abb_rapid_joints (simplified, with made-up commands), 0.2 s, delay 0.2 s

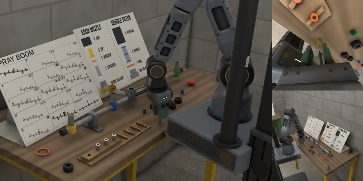R joints -40 18 143 -12 28 -22, 259 141 49, -6 -17 -98, 96 -30 0, 30. Torso joints 531. Base. Camera -771 1222 798, 67 -62 -41, -66 -75 5
MoveAbsJ [-39.5,18.0,143.5,-11.8,27.9,-22.4], v10, fine, tool0;
g_MoveTo 30.0;
Set_torso [531.5];
Set_base [0.0,0.0,0.0];

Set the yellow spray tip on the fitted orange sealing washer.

MoveAbsJ [-38.1,22.9,142.6,-14.3,23.9,-21.1], v100, fine, tool0;
